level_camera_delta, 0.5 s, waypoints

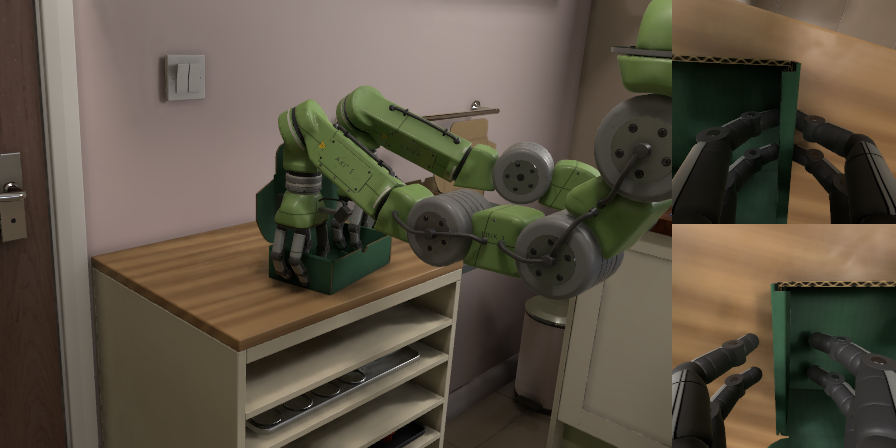R 66 421 1288, 4 100 6, -52 7 -85, 45, tips 19 -30 146, 18 31 146, -18 31 147, -18 -31 147. L -41 433 1120, -1 100 0, -53 0 -85, 4, tips 18 11 144, 18 -9 144, -18 -10 144, -18 10 144. Base. Camera 1327, 1 29 96, 100 -5 0

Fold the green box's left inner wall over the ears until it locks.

R500499499500500500501t500500500i500500500m500500499r500499499 L500499499500500500496t500486493i500520489m500521489r500479489 B504466522
